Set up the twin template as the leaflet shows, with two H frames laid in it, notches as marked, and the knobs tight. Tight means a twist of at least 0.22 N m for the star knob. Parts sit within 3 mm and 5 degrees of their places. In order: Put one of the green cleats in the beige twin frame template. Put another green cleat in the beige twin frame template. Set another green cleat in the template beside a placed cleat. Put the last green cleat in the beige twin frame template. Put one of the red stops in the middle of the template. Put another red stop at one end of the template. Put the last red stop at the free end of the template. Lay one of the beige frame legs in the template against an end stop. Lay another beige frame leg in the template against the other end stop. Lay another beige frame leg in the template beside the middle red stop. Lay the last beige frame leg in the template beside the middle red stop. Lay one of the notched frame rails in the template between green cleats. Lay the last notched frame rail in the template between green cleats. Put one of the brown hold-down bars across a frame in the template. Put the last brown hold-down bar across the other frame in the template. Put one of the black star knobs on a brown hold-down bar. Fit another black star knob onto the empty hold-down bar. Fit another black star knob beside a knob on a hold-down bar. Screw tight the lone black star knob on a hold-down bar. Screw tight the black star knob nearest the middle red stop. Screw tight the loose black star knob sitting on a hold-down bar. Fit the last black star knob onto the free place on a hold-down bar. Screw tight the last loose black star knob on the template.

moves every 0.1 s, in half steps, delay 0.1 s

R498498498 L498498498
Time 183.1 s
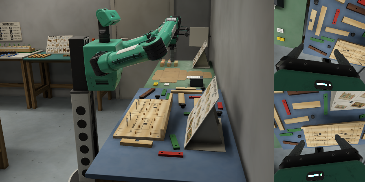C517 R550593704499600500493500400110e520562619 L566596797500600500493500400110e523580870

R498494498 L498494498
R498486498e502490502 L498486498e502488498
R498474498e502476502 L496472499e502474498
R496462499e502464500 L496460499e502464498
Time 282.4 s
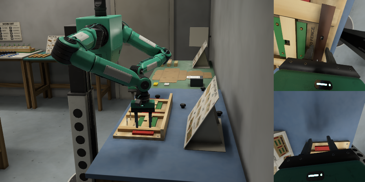C517 R503651581500600500400500505052e423552561 L495667714500600500401500517042e542602793

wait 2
L500494502
L500490502
L500480502
L503472504
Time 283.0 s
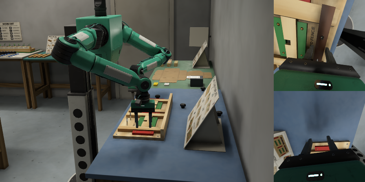C517 R503651581500600500400500505052e423552561 L495666714500600500401500517042e542602793

L525466505e517470508
L553466505500500500506e521456521
L588472506e521448537
L616478508
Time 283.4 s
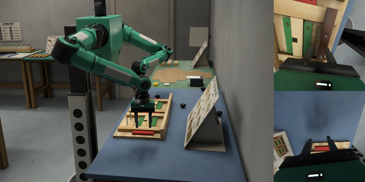C517 R503651581500600500400500505052e423552561 L500660714500600500401500517048e545596794

L634486507
L638494507
L636498507
L636498507
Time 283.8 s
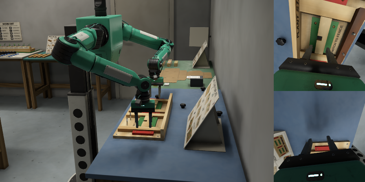C517 R504651581500600500400500505052e424552561 L527657715500600500401500517048e548586804

L634498507e509470509
L634498507e510472499
L638496507e509480491
L638498507e509486481
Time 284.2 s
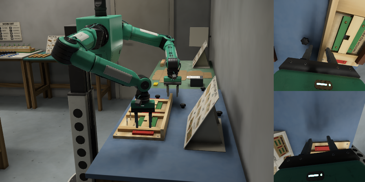C517 R503651581500600500400500505052e423552561 L556658716500600500401500517048e550580806

L638506507e510492468
L634514507e508500456
L634526505498500498500e506510443
L634536505e504516427
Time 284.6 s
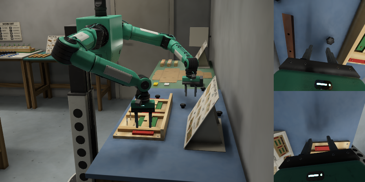C517 R504651581500600500400500505052e423552561 L586659718500600501401499517048e552578800

L626542507
L610538505
L575526504
L543514504
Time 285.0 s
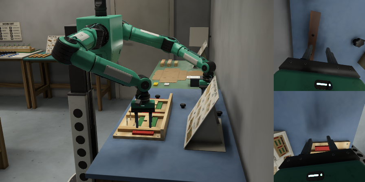C517 R504651581500600500400500505052e423552561 L613667719499600500401499517048e552582783

L514506502
hold
L496500503
hold
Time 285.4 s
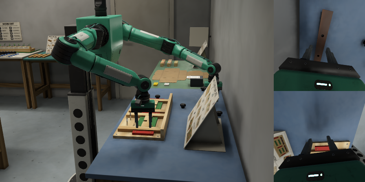C517 R503651581500600500400500505052e423552561 L619669719500600500401500517048e551583777

hold
hold
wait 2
L496496503
hold
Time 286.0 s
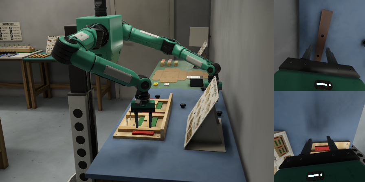C517 R503651581500600500400500505052e423552561 L618669719500600500401500517048e551583777

L496498503
hold
L496504503500502500500
L495514505
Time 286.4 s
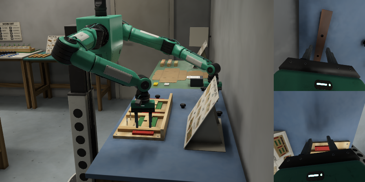C517 R503651581500600500400500505052e423552561 L618669719500600500401500517048e551583777

L495526507
L497534505
L496530503
L496516501
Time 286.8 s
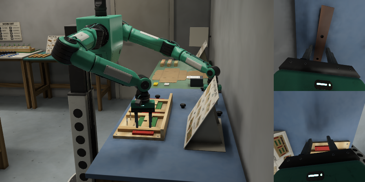C517 R503651581500600500400500505052e423552561 L618675719500600500402500518048e550586775

hold
hold
L497496505500500500470
hold
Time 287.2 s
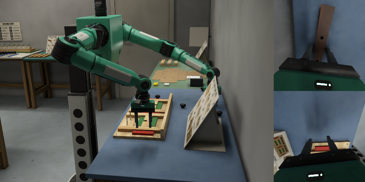C517 R503651581500600500400500505052e423552561 L618677719500600500402500518046e549588774

hold
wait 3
R493498511 L498492502
R485498522 L496486501
R474496542 L482470499
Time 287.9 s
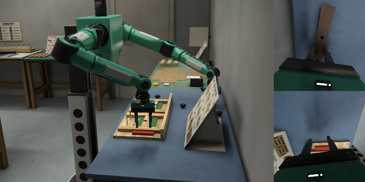C517 R503651582500600500400500505052e423552561 L618676719500600500402500518031e550587774

R463496556500498500500 L463456493e512476543
R469496551 L427444484e513468563
R480498533 L396442476e509472565
R490498516 L374444469e504478558
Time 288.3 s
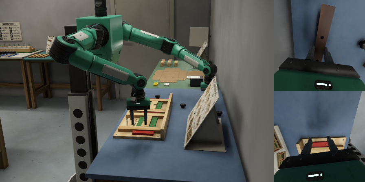C517 R497651591500600500400500504052e420552561 L610669717501600500402501517031e552583784

L368446466e504482540
L364456465e501488524
L364468467e499496510
L364482465e499506494
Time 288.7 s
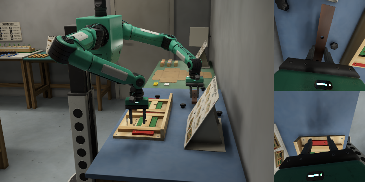C517 R496651592500600500400500504052e420552561 L584658710501600500402501517031e553578795

L366492466e498514484
L364498465500500502500e497520476
L364498465e497520466
L366500466e496522458
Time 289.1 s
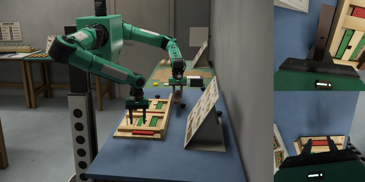C517 R496651592500600500400500504052e420551561 L556656702501600500402501517031e552580793

R498498502 L366498466
L368498468
L366500466
L368498466
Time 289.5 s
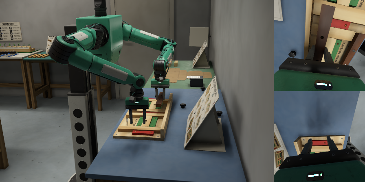C517 R496651592500600500400500504052e420552561 L528656695500600500401500517031e551586784

L368498466
L368500466e472534413
L372502467e467532412
L385504472
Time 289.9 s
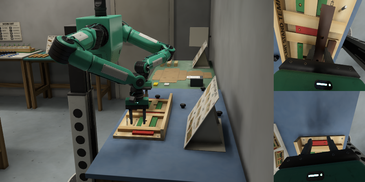C517 R496651592500600500400500504052e421552561 L500656687500600500401500517031e546593767

L404504475
L440504486500498500500
L471502496
hold
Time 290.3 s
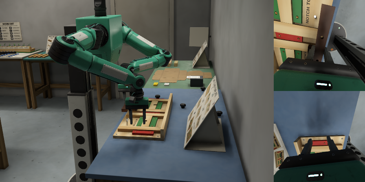C517 R496651592500600500400500504052e421552561 L481657681500600500401500517031e539599754

L498500502
hold
hold
hold
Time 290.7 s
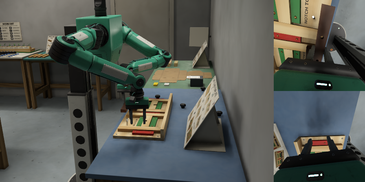C517 R496651592500600500400500504052e421552561 L480658681500600500401500516031e538600753

B501497500
B504486500
B508472500
B511459501
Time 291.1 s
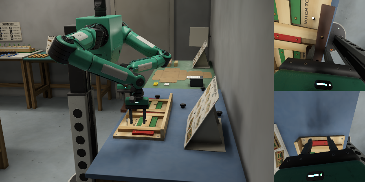C517 R496651591500600500400500504052e421552559 L480657680500600499401500516031e539600751

B514451501
B515448500
B514452500
B511459500
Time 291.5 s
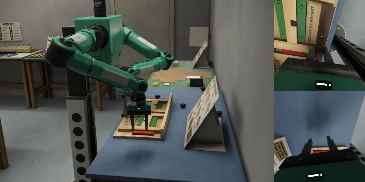C517 R499652570500600500400500504052e423552539 L482658659500600500401500516031e541600731

B508470500
B504486500
hold
hold
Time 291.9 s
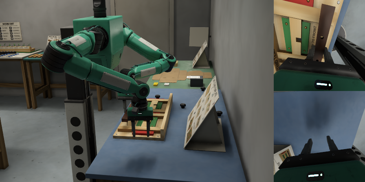C517 R500652556500600500400500504052e425552526 L484658645500600500401500516031e542600718

hold
hold
hold
hold
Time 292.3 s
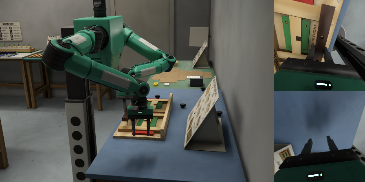C517 R500651558500600500400500504052e425552526 L484658647500600500401500516031e542600718

hold
hold
L496498503
L494502501500502500500
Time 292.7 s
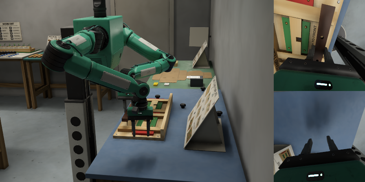C517 R500651557500600500400500504052e425552526 L484658646500600500401500516031e542600718

L492506499
L494508501
R498498502 L496508503
L498508502
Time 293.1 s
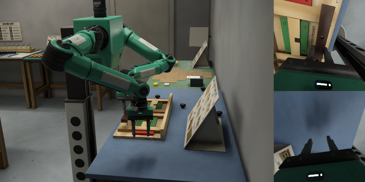C517 R500651557500600500400500504052e425552526 L483659646500600500401500517031e542601718

L498508502
L500510502
L500514502
L499514504
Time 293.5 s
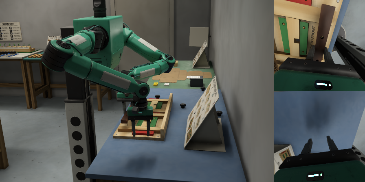C517 R500651557500600500400500504052e425552526 L483661646500600500402500517031e541601718

L499510504
L498508502
L498510502
L498510502
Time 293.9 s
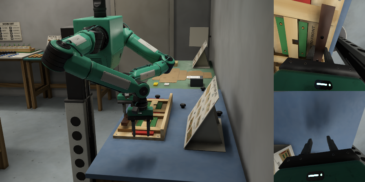C517 R500651557500600500400500504052e425552526 L483664646500600500401500517031e541603719

L498510502
L500508502
L500508502
L498506502
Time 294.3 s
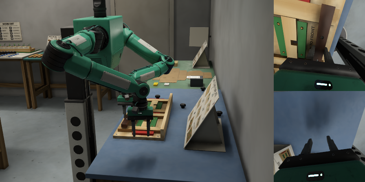C517 R500651557500600500400500504052e425552526 L483666646500600500401500517031e540604719

L498504502500500500514
L498502502500500500511
hold
hold
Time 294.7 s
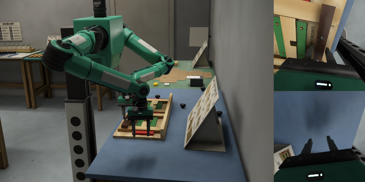C517 R500651557500600500400500504052e425552526 L483667646500600500401500517042e540604719

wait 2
L498496502
L498492502
L498486502
L498480502
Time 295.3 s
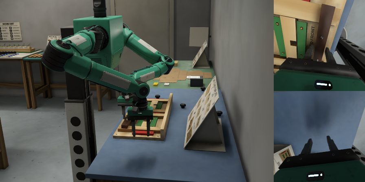C517 R500651557500600500400500504052e425552526 L483667646500600500401500517042e540604719

L498476502
L499474504500500500510
L501472506
L506472515
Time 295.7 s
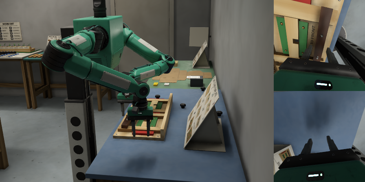C517 R500651557500600500400500504052e425552526 L483662646500600500401500517052e541602718

L522474539498498498500
L538480567498496498500
L557488593498494498500
L571494605498492498500e538466626
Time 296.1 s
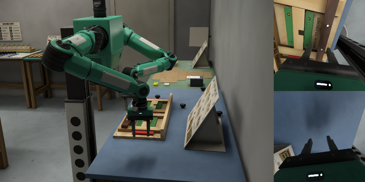C517 R500651557500600500400500504052e425552526 L489657656501600499401501515052e545599727

L582498608498490500500
L587498603500490500500
L592498596500490498500
L600498591498490498500
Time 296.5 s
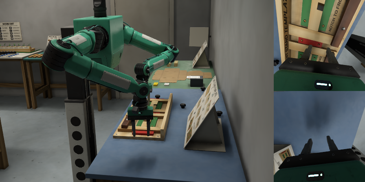C517 R500651557500600500400500504052e425551526 L507657677501600498400501509052e551592755

L606500582498490498500
L611500571498490498500e488448601
L621498558497490496500
L625498545496490499500
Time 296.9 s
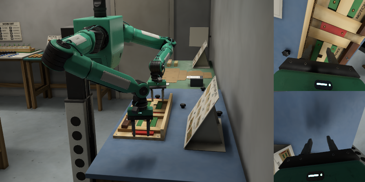C517 R500651557500600500400500504052e425552526 L530657694502600496400503501052e550582782

L630498532496488499500
L634498520498488498500
L634498503497488496500e509484491
L634500489495490497500e516486473
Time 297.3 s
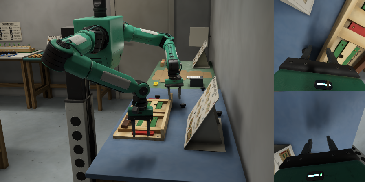C517 R500651557500600500400500504052e424552526 L558657699504600494400503493052e548576791

L632504477496490499500e522496455
L629510468498490498500e524508438
L627518456498490498500e525516420
L624524448495490497500e523520408
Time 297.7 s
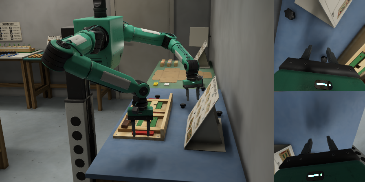C517 R500651557500600500400500504052e424552526 L586659694505600492401504486052e552574783

L617528441495492497500
L612528438497492496500
L591524443498494498500
L567518456498496498500
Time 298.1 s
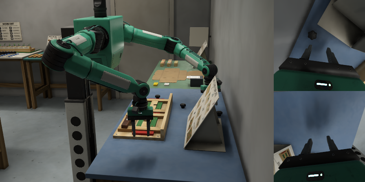C517 R500651557500600500400500504052e424552526 L611665682506599491402504479052e556579762

L537510475
L512504488500498498500
hold
hold
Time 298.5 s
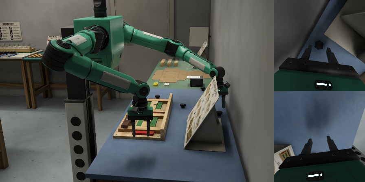C517 R500651557500600500400500504052e424551526 L618667677506599490403504478052e556582749

hold
hold
hold
L499502504497500496500
L501504504493498495500
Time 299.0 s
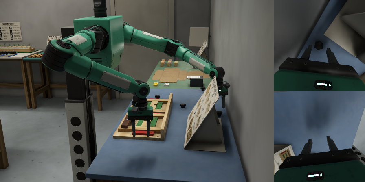C517 R500651557500600500400500504052e424552526 L618667677506599490403504478052e556582749

L501512504
L500520500498500498500
L501530496
L501536494e492514471
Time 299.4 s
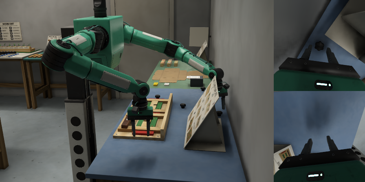C517 R500651557500600500400500504052e424552526 L619670677509599487403506477052e555584750

L500526498
hold
hold
L499496504500500498470
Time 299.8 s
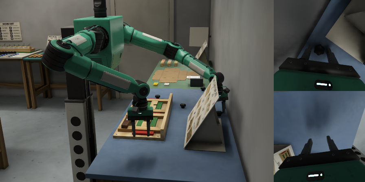C517 R500651557500600500400500504052e424552526 L619675676509599487403506477052e554586746

hold
hold
hold
L496498503
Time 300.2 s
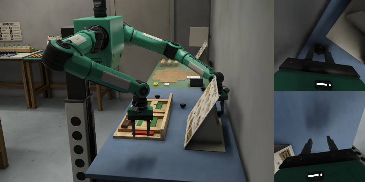C517 R500651557500600500400500504052e424552526 L619675676510599487403507477035e554586747

L496498503
hold
hold
L498494502
L498486502
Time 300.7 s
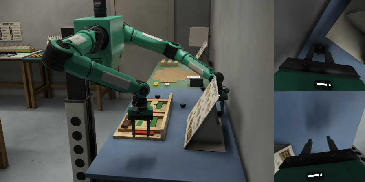C517 R500651557500600500400500504052e424552526 L619675676510599487403507477035e554586747

L498466502
L498446502
L498422502
L497402505
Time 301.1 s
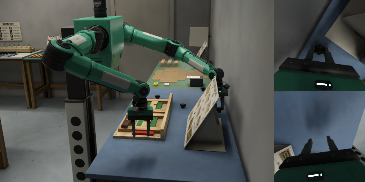C517 R500651557500600500400500504052e424552526 L619667676510599487403507477035e555583749

L496390503e516442524
L498386502e515440518
L498386502500500502500e512442512
L496386503e510446511
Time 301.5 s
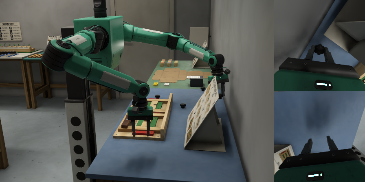C517 R500651557500600500400500504052e424552526 L619645676510599487403507477035e558572756

L496384503e509444507
L497388505e507448505
L486402502500496500500e505454505
L470418500500492502500e500460514
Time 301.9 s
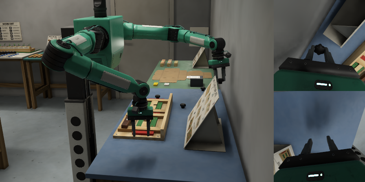C517 R500651557500600500400500504052e424551526 L619621676510599487403506477035e560560759

L435442497500480502500e499470522
L402464494501470504500e498478527
L375484487503462504500
L367494484503458506500
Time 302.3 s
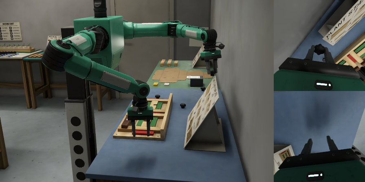C517 R500651557500600500400500504052e424552526 L604610674511599489408505461035e560553765

L362500481503456506500
L361500477501454506500
L363500473501454504500e504500473
L365502473503456504500e506498459
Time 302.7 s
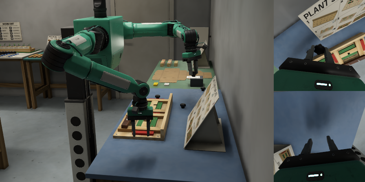C517 R500651557500600500400500504052e424552526 L575610669511599494425504433035e559552766

L362506469502456502500e508498444
Re504504499 L364512467502456502500
L365526462502454502500e505524421
L367544458500454500500e499544405
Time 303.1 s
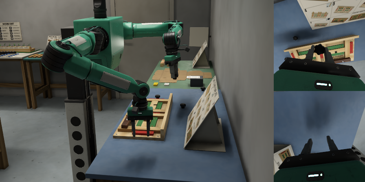C517 R500651557500600500400500504052e424553526 L547612662511599499451505413035e561552756

L369574458500456500500e491564396
L371588456500456500500e482570389
L368604454500454500500
L372604449500456498500
